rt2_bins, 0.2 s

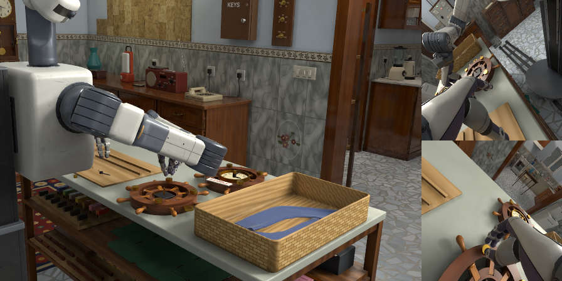R 522 62 75, 0 -1 -100, 99 12 0, 7, tips 15 36 124, 24 58 125, 7 58 125, -9 40 66, -21 39 59. L 360 281 131, 0 0 -100, 0 100 0, 96, tips 15 12 123, 24 -101 126, 6 -106 126, -10 -40 66, -22 -39 60. Base. Camera -483 -1149 599, 69 68 -25, 71 -70 3

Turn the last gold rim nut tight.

0 128 127 127 127 128 184 237 128 128 128 128 128 128 128 128 128 128 128 128 128 128 128 128 128 128 128 128 128 0 128 128 128 128 128 128 128 128 128 128 128 128 128 128 128 128 128 128
